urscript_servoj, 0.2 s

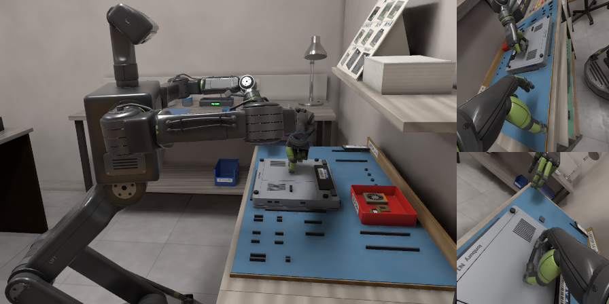R joints 95 15 -104 77 113 -45 -24, 508 60 41, -4 0 -100, 23 97 -1, 20, tips 17 22 106, 17 68 106, 6 46 62, -10 43 55, -22 42 51. L joints 87 75 -85 93 119 -70 -57, 446 348 83, 0 1 -100, -35 94 1, 86, tips 15 3 125, 24 -98 126, 6 -97 125, -10 -40 66, -22 -39 60. Torso joints 315. Base. Camera 205 -1072 485, 8 95 -31, 100 -9 -3
servoj([1.6503, 0.2691, -1.8201, 1.3504, 1.9797, -0.7798, -0.4118]) # right
rq_move(201) # right
set_thumb([0.017, 0.022, 0.106]) # right
set_index([0.017, 0.068, 0.106]) # right
set_middle([0.006, 0.046, 0.062]) # right
set_ring([-0.010, 0.043, 0.055]) # right
set_little([-0.022, 0.042, 0.051]) # right
servoj([1.5165, 1.3085, -1.4864, 1.6220, 2.0797, -1.2246, -0.9900]) # left
rq_move(27) # left
set_thumb([0.015, 0.003, 0.125]) # left
set_index([0.024, -0.098, 0.126]) # left
set_middle([0.006, -0.097, 0.125]) # left
set_ring([-0.010, -0.040, 0.066]) # left
set_little([-0.022, -0.039, 0.060]) # left
set_torso([0.315])
set_base([0.000, 0.000, 0.0000])

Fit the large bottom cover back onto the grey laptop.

servoj([1.6209, 0.2562, -1.8289, 1.3283, 1.9712, -0.7677, -0.4228]) # right
rq_move(241) # right
set_thumb([0.018, 0.038, 0.101]) # right
set_index([0.019, 0.054, 0.101]) # right
servoj([1.5160, 1.3046, -1.4866, 1.6142, 2.0815, -1.2268, -0.9933]) # left
set_thumb([0.014, 0.003, 0.125]) # left
set_index([0.024, -0.097, 0.126]) # left
set_middle([0.006, -0.098, 0.125]) # left
set_little([-0.021, -0.039, 0.060]) # left
set_base([0.000, 0.000, 0.0001])
